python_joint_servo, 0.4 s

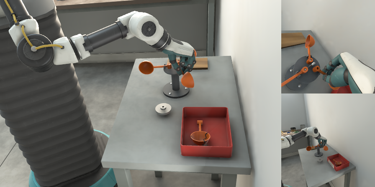R joints 2 40 95 32 -58 10, 472 -457 119, 5 -3 -100, 100 -9 5, 1, tips 16 38 125, 25 53 127, 7 56 126, -10 43 55, -22 42 51. Torso joints 451. Base. Camera 112 -1187 635, 22 78 -59, 93 -35 -13
arm.servo_j([0.043, 0.692, 1.667, 0.560, -1.005, 0.172])
arm.gripper.move(0.001)
arm.move_thumb(0.016, 0.038, 0.125)
arm.move_index(0.025, 0.053, 0.127)
arm.move_middle(0.007, 0.056, 0.126)
arm.move_ring(-0.010, 0.043, 0.055)
arm.move_little(-0.022, 0.042, 0.051)
torso.move(0.451)
base.move(0.000, 0.000, 0.000)

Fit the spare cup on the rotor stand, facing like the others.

arm.servo_j([0.046, 0.693, 1.658, 0.575, -1.008, 0.155])
arm.gripper.move(0.004)
arm.move_thumb(0.016, 0.036, 0.125)
arm.move_index(0.025, 0.056, 0.126)
arm.move_middle(0.006, 0.058, 0.126)
arm.move_ring(-0.010, 0.044, 0.055)
arm.move_little(-0.022, 0.042, 0.050)
